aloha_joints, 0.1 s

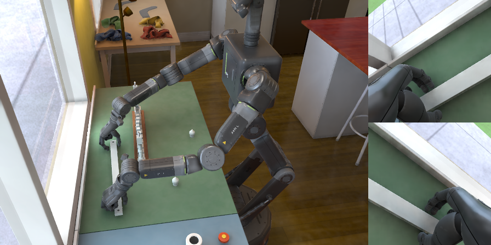R joints 62 2 -68 35 47 -52 34, 631 -45 822, -19 8 -98, 98 6 -18, 43, tips 15 18 124, 24 76 125, 7 76 125, -10 40 66, -21 39 60. L joints 44 26 -26 51 38 -61 6, 607 333 822, -17 -10 -98, -98 -5 17, 43, tips 15 -18 124, 23 -76 125, 6 -75 125, -10 -40 66, -21 -39 59. Torso joints 376. Base. Camera 475 1252 1893, -12 -80 -59, -99 16 0
[0.771, 0.453, -0.450, 0.895, 0.662, -1.069, 0.113, 0.45, 0.015, -0.018, 0.124, 0.023, -0.076, 0.125, 0.006, -0.075, 0.125, -0.010, -0.040, 0.066, -0.021, -0.039, 0.059, 1.077, 0.040, -1.193, 0.609, 0.824, -0.911, 0.591, 0.44, 0.015, 0.018, 0.124, 0.024, 0.076, 0.125, 0.007, 0.076, 0.125, -0.010, 0.040, 0.066, -0.021, 0.039, 0.060, 0.376, 0.000, 0.000, 0.000]

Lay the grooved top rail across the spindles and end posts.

[0.768, 0.452, -0.450, 0.896, 0.661, -1.066, 0.115, 0.45, 0.015, -0.018, 0.124, 0.023, -0.076, 0.125, 0.006, -0.075, 0.125, -0.010, -0.040, 0.066, -0.021, -0.039, 0.060, 1.074, 0.041, -1.193, 0.609, 0.822, -0.908, 0.592, 0.44, 0.015, 0.018, 0.124, 0.023, 0.076, 0.125, 0.007, 0.076, 0.125, -0.010, 0.040, 0.065, -0.021, 0.039, 0.059, 0.376, 0.000, 0.000, 0.000]
